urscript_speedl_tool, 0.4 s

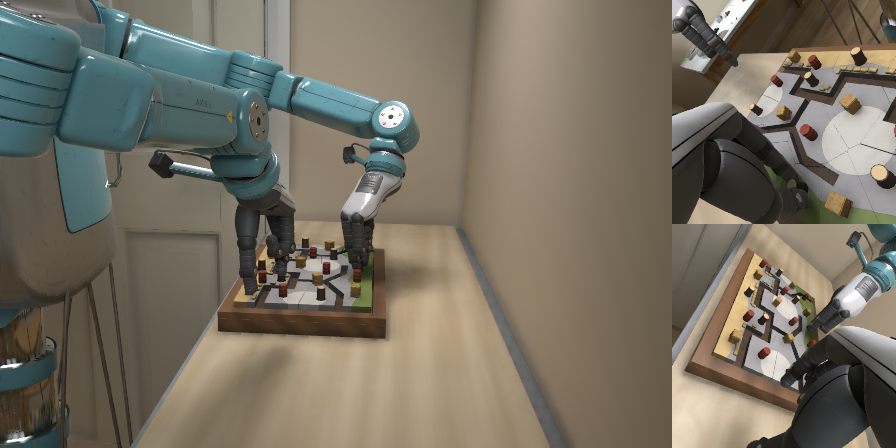R -80 265 802, 0 100 0, 40 0 92, 39, tips 15 9 125, 15 84 126, 6 43 74. L 44 312 1020, 2 100 3, 44 -4 90, 2, tips 15 -33 125, 16 -57 126, 7 -44 70. Base. Camera 377, 0 24 97, 100 -2 0

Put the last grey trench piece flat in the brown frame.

speedl(in_tool([0.000, 0.000, 0.000, 0.00, 0.00, 0.00]), a=5) # right
rq_move(150) # right
set_thumb([0.000, 0.000, 0.000]) # right
set_index([0.000, 0.000, 0.000]) # right
set_middle([0.000, 0.000, 0.000]) # right
speedl(in_tool([-0.001, 0.000, -0.013, 0.00, 0.00, 0.00]), a=5) # left
rq_move(239) # left
set_thumb([0.000, 0.017, 0.002]) # left
set_index([-0.002, -0.019, 0.004]) # left
set_middle([0.000, 0.000, 0.000]) # left
set_base([0.000, 0.000, 0.000])
